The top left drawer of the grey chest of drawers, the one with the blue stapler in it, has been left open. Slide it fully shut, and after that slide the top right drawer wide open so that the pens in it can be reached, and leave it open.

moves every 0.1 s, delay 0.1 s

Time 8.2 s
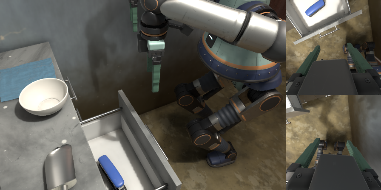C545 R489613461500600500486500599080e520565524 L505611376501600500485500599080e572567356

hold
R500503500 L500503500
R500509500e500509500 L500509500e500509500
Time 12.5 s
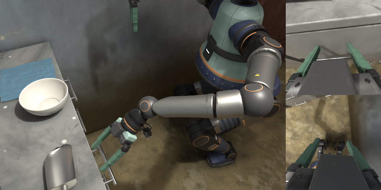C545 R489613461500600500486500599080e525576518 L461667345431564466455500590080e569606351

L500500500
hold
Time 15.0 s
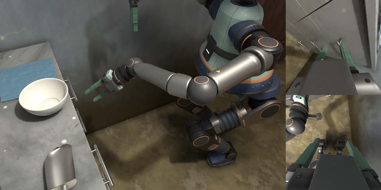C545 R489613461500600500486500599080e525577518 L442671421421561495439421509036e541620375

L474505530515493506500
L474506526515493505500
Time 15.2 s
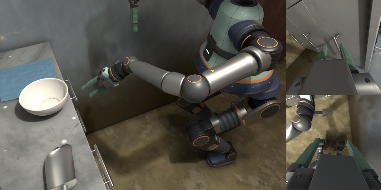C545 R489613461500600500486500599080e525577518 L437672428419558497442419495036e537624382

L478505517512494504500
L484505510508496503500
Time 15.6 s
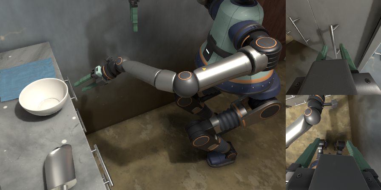C545 R489613461500600500486500599080e525577518 L427674436416554499448418475036e534630393

hold
hold
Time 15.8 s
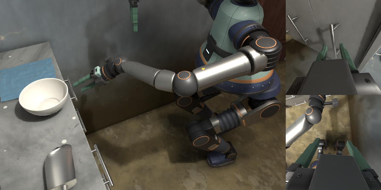C545 R489613461500600500486500599080e525577518 L427675436415553500449418474036e534631394

L496503499
L491506498
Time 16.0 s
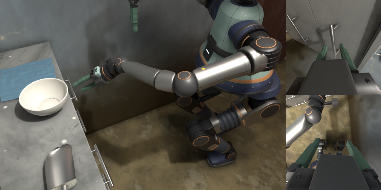C545 R489613461500600500486500599080e525577518 L427675436415553500449418474036e534631394

L484510499
L480512499
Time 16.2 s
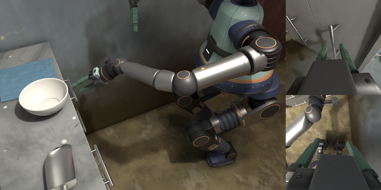C545 R489613461500600500486500599080e525577518 L425676436415553500449418475036e533631395

L482511499
L488507499
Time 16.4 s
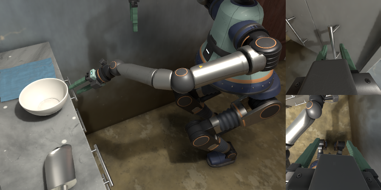C545 R489613461500600500486500599080e525577518 L420679436415553500449418474036e532632401

L494503500
L498501500
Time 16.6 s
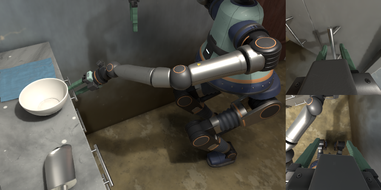C545 R489613461500600500486500599080e525577518 L418680435415553500449418474036e531633405

hold
L500500500500500500464
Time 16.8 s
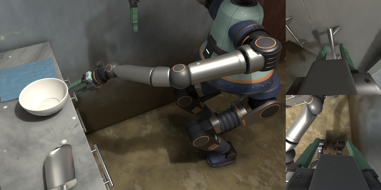C545 R489613461500600500486500599080e525577518 L417681435415553500449418475036e531633406

hold
hold
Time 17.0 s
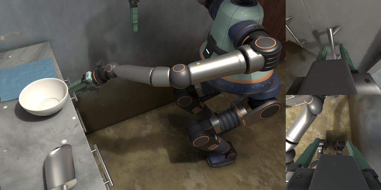C545 R489613461500600500486500599080e525577518 L417681435415553500449418475031e531633406

hold
hold
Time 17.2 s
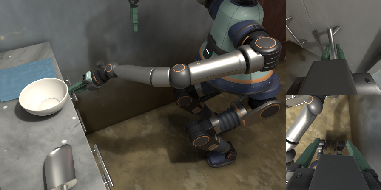C545 R489613461500600500486500599080e525577518 L417681435415553500449418475014e531633406

hold
hold
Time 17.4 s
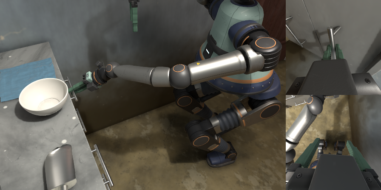C545 R489613461500600500486500599080e525577518 L417681436415553500449418474012e531633406

hold
L504500502
L510500505
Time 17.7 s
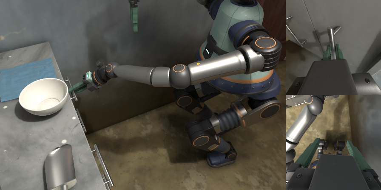C545 R489613461500600500486500599080e525577518 L417681436415553500449418474012e531633406

L520500510
L530500515
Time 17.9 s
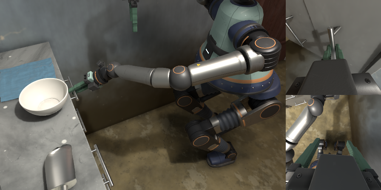C545 R488613461500600500486500599080e525577518 L419681436415552499449418473012e532633405

L538501519
L542501521e506500479
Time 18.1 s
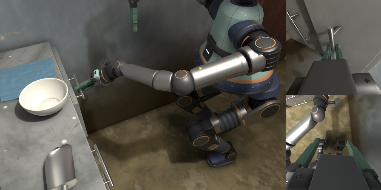C545 R489613461500600500486500599080e525577518 L426681440415552499450418473012e533634399

L544502522
L545502523
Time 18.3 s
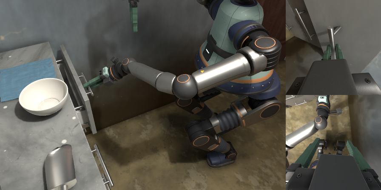C545 R489613461500600500486500599080e525577518 L436680445415552499450418473012e534634394

L545502523e504501491
L546502523e499492497
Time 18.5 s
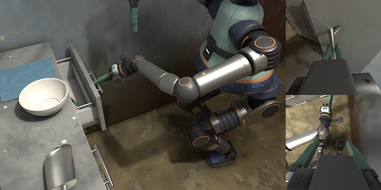C545 R489613461500600500486500599080e525576518 L445680449415552499450418474012e536635392

L546502523e496485500
L547503524e494485506
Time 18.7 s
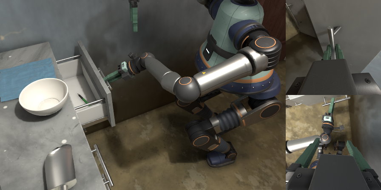C545 R489613461500600500486500599080e524576518 L455680454414552500450417474012e536634391

L546503523e494488509
L547503524e494493514
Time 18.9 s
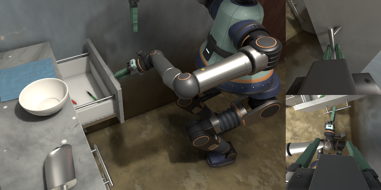C545 R489613461500600500486500599080e524576518 L464680459414552500450417474012e534631392

L546503523e494495516
L544503523e493493520
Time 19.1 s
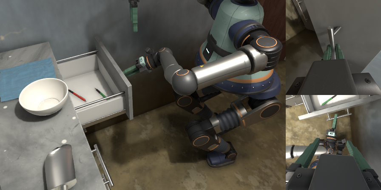C545 R489613461500600500486500599080e524576518 L474680464414552499450417474012e533630394

L539503520e492486523
L532503517e493484523
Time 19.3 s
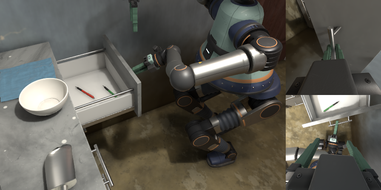C545 R489613461500600500486500599080e524576518 L483680468414552499450417474012e532628399

L524503512e495487519
L516503509e497492514
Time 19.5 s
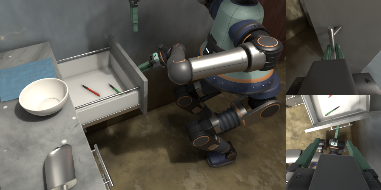C545 R489613461500600500486500599080e524576518 L489680471414552499450417474012e530625404

L509503505e498494506
hold
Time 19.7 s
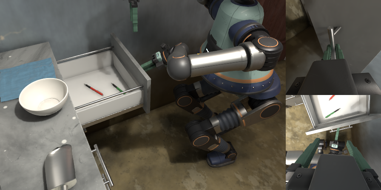C545 R489613461500600500486500599080e524576518 L491680472414552499450417474012e530623406

hold
hold
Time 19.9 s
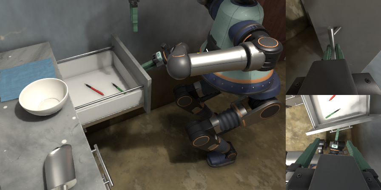C545 R489613461500600500486500599080e525577518 L491680472414552499450417474012e529622407

L501502501500501498524
L500500500e500493501
L500500500e499491501
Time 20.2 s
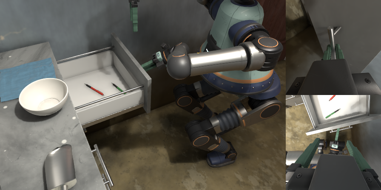C545 R489613461500600500486500599080e525577518 L491680472415552500450418474012e529622407

L501499500e499493501
L507497500e499491504
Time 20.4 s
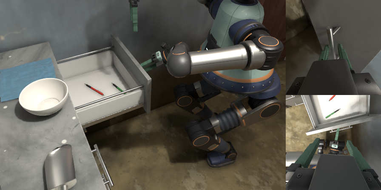C545 R489613461500600500487500599080e524576518 L491680472415553500449418474031e529620407

L513490502500500500540e498481510
L522486505499500500540e499476518
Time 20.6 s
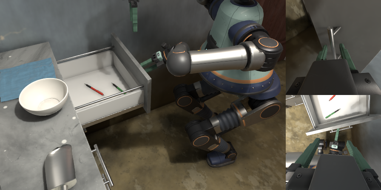C545 R489613461500600500486500599080e525577518 L493679472415553500449418474036e529618408

L530480509500499500536e500471525
L533478515e502474531
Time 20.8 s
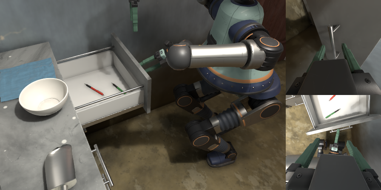C545 R489613461500600500486500599080e525576518 L497676473415553500449418475054e529613411

L529478519
L521484517
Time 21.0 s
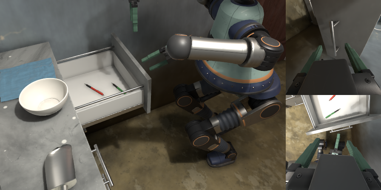C545 R489613461500600500486500599080e525576518 L504671476415553500449418474072e529607418

L513490513e503492518
L506495507e503491512
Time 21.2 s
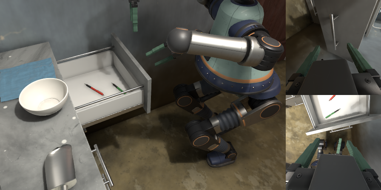C545 R489613461500600500486500599080e525576518 L509668480415553500449418474080e529606422

Le501496504
L500500500
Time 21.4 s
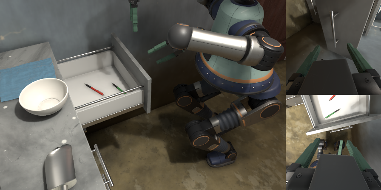C545 R489613461500600500486500599080e525577518 L511666482415553500449418474080e530604425

hold
hold
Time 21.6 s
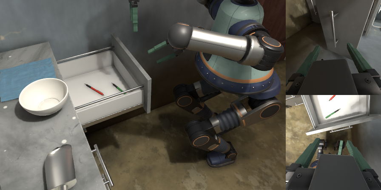C545 R489613461500600500486500599080e525576518 L511666482415553500449418474080e530603425

hold
hold
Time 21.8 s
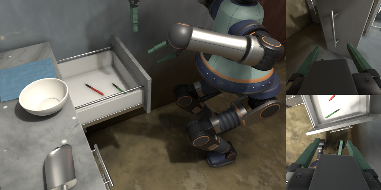C545 R489613461500600500486500599080e524576518 L511666482415553500449418474080e530604425

hold
hold
